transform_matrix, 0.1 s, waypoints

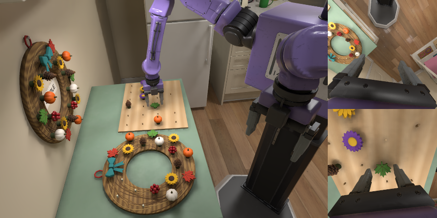R 233 -563 43, 0 0 -100, -84 54 0, 61. L 383 54 361, 0 0 -100, 0 100 0, 94. Base. Camera 769 146 738, -49 -59 -64, -74 67 -5
right matrix: -0.536 -0.844 -0.002 0.233 -0.844 0.536 0.002 -0.563 0.000 0.003 -1.000 0.043; gripper: 0.061
left matrix: -1.000 -0.002 0.001 0.383 -0.002 1.000 0.000 0.054 -0.001 0.000 -1.000 0.361; gripper: 0.094
base: 0.000 0.000 0.000

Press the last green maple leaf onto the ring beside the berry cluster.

right matrix: -0.538 -0.843 -0.001 0.233 -0.843 0.538 0.000 -0.562 0.001 0.001 -1.000 0.036
left matrix: -1.000 -0.002 0.000 0.383 -0.002 1.000 0.000 0.055 0.000 0.000 -1.000 0.362
base: 0.000 0.000 0.001
